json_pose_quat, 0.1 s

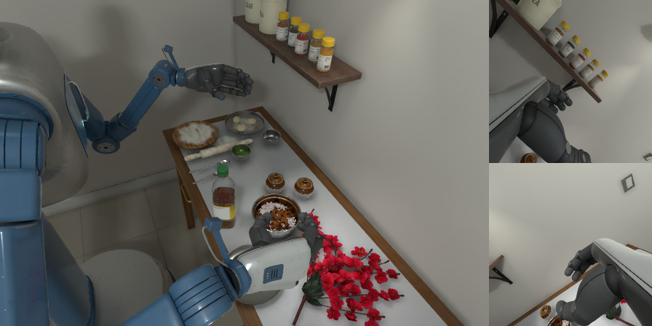R 563 -504 385, 52 76 -39, 83 -56 1, 56, tips 22 27 177, 33 105 178, 9 105 178, -14 57 95, -30 55 85. L 663 21 432, 34 -93 -12, -94 -35 1, 108, tips 21 -2 177, 30 -131 178, 6 -131 178, -18 -132 173, -39 -134 152. Camera 297 -862 958, 31 67 -67, 91 -41 0
{"right": {"position": [0.563, -0.504, 0.385], "rotation": [0.256, -0.735, -0.395, -0.489], "gripper": 0.056, "thumb": [0.022, 0.027, 0.177], "index": [0.033, 0.105, 0.178], "middle": [0.009, 0.105, 0.178], "ring": [-0.014, 0.057, 0.095], "little": [-0.030, 0.055, 0.085]}, "left": {"position": [0.663, 0.021, 0.432], "rotation": [0.381, 0.615, -0.426, 0.543], "gripper": 0.108, "thumb": [0.021, -0.002, 0.177], "index": [0.030, -0.131, 0.178], "middle": [0.006, -0.131, 0.178], "ring": [-0.018, -0.132, 0.173], "little": [-0.039, -0.134, 0.152]}}

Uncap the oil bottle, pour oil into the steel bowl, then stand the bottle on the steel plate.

{"right": {"position": [0.582, -0.461, 0.374], "rotation": [0.229, -0.736, -0.457, -0.444], "gripper": 0.053, "thumb": [0.022, 0.029, 0.177], "index": [0.033, 0.103, 0.178], "middle": [0.009, 0.103, 0.178], "ring": [-0.014, 0.057, 0.094]}, "left": {"position": [0.655, 0.008, 0.399], "rotation": [0.378, 0.619, -0.428, 0.539], "little": [-0.039, -0.134, 0.153]}}
